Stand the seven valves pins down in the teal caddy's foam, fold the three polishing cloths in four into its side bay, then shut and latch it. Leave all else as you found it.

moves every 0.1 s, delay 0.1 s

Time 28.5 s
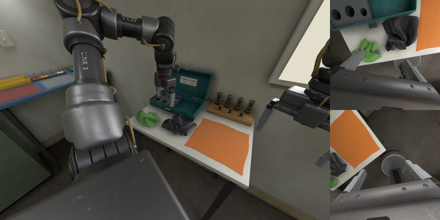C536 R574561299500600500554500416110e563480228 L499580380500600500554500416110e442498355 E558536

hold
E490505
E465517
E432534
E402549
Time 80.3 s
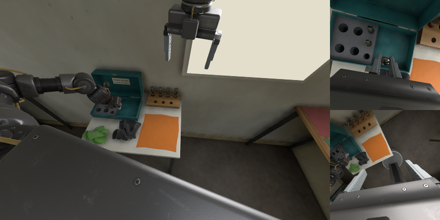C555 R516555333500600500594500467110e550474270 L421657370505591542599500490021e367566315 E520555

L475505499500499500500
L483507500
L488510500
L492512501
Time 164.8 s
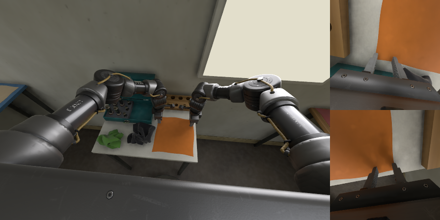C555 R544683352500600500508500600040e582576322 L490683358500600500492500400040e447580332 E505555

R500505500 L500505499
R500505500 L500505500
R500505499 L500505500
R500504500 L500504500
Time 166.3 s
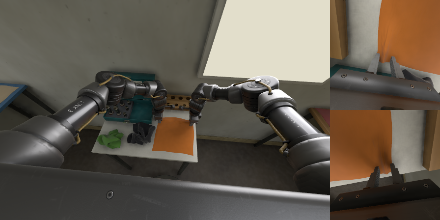C555 R544685352500600500508500600030e581577322 L490685358500600500492500400030e447581332 E505555

hold
R500502500500500500496 L499502500500500500496
hold
R500502500500500500495 L499502500500500500495
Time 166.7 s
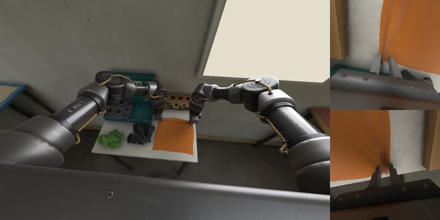C555 R544685352500600500508500600023e581578322 L490685358500600500492500400022e447581332 E505555

hold
R500502500500500500495 L500502501500500500495
hold
hold
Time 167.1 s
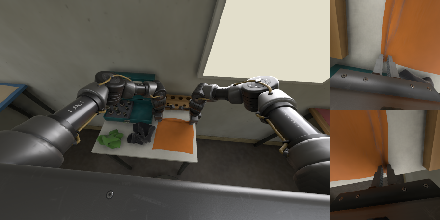C555 R544685352500600500508500600013e581578322 L490685358500600500492500400013e447581332 E505555

hold
R500502500500500501497 L499502500500500500497
R500502500500500501505 L499502500500500500505
R500502500500500500509 L500502500500500500509
hold
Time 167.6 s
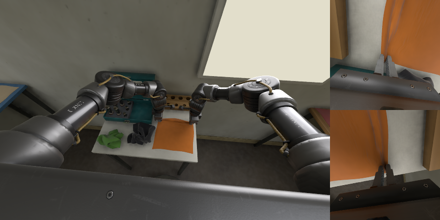C555 R544685352500600500508500600008e582578322 L490685358500600500492500400008e447581332 E505555

R500502500500500500497 L500502500500500500497
hold
hold
R501502500500500500505
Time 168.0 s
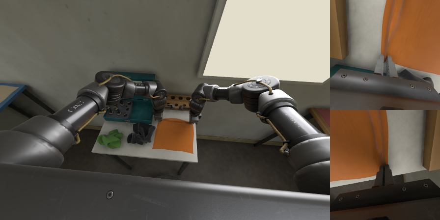C555 R544685352500600500508500600003e582578322 L490685358500600500492500400004e447581332 E505555

R501502500500500500495
hold
hold
hold
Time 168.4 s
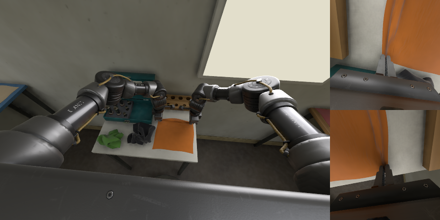C555 R544685352500600500508500600003e582578322 L490685358500600500492500400003e447581332 E505555

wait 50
R500496498 L499496498
R500489495501500500500 L499489495501500500500
R499482494502500500500 L499482493502500499500
R499479492503500501500 L498479492503500499500
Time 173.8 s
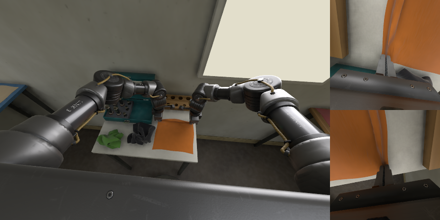C555 R544683351500600501508499600002e583576321 L490683357500600501492501400003e445580332 E505555

R498478491504500501500 L498479490503500499500
R499481489504500501500 L498481490504500499500
R498485488505500501500e513488499 L499484488505500498500
R498487487506500501500 L498487487506500498500
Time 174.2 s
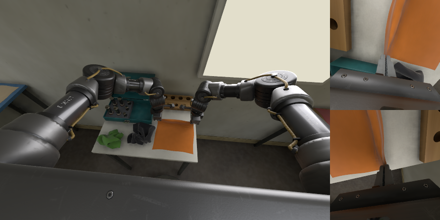C555 R544675348499600506509494599002e590571322 L490675353502600505492505400003e439575334 E505555

R498489484507500501500 L498489484507499497500
R497489482508500501500 L498490482508499497500e484495501
R497491480510500502500 L498491480509500496500e485497500
R497492480511500502500 L498492480509500496500e487498500
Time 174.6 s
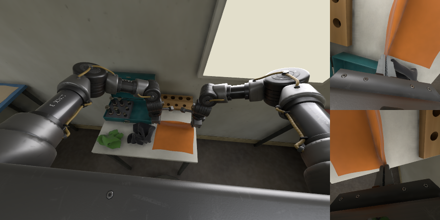C555 R543671342497599515509486599002e595569320 L489671347505599515493515401003e432573334 E505555

R498494479510501502500 L497494480509499496500
R497496480510501502500 L497496480509499496500
R497499480510501502500 L497499480509499497500
R497502480510501502500 L497502480510499497500
